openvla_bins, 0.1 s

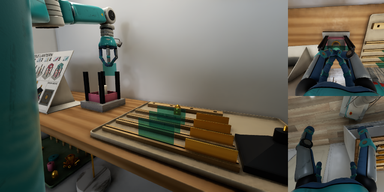R 369 -41 -125, 0 98 21, -15 -21 97, 126, tips 0 -73 123, 72 0 123, 0 72 123, -72 0 123. L -173 -157 640, 1 98 21, 97 -6 23, 3, tips 0 8 122, 7 0 123, 0 -8 122, -8 0 122. Base. Head 51 12. Camera 984, 0 -98 -21

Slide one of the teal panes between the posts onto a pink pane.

128 128 128 128 128 128 255 128 128 128 128 128 128 128 128 128 128 128 128 128 140 130 128 128 128 0 128 128 128 128 128 128 128 128 128 128 128 128 128 128 128 128 128
